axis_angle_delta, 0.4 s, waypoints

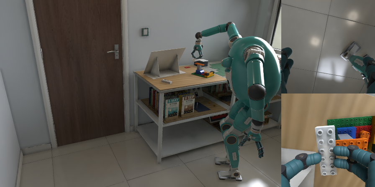R 350 -536 942, 1 -1 -100, -77 64 -1, 18, tips 0 -20 130, 12 16 131, -12 16 131. L -8 395 521, 0 -1 -100, 67 -75 1, 126, tips 0 75 145, 12 -74 147, -12 -74 147. Base. Camera 538 1809 1480, 16 -91 -38, -99 -17 0

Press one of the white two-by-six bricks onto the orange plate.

right position: -3.2 3.5 -0.6; rotation: 0.24 0.06 0.97 2.1; gripper: 0.4; thumb: 0.0 0.4 -0.2; index: 0.0 -0.2 -0.1; middle: 0.0 -0.4 -0.2
left position: 0.1 -0.1 0.0; rotation: -0.70 -0.67 0.24 0.2
base: 0.0 0.0 0.0
